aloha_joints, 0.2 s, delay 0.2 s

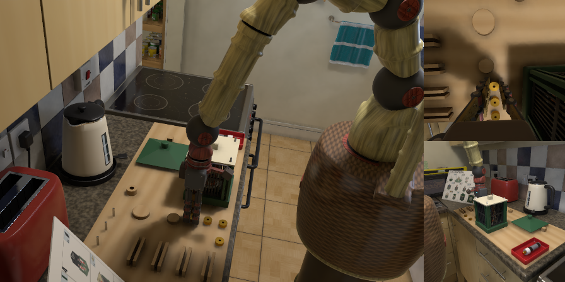R joints -35 24 44 91 0 19 20, 444 291 946, 1 1 -100, 26 -97 0, 22. Torso joints 423. Camera 115 1074 1738, 30 -79 -54, -90 -42 11
[-0.611, 0.428, 0.774, 1.588, 0.005, 0.339, 0.341, 0.17, 0.423]

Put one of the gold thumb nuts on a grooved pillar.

[-0.609, 0.346, 0.745, 1.633, 0.010, 0.407, -0.103, 0.09, 0.423]
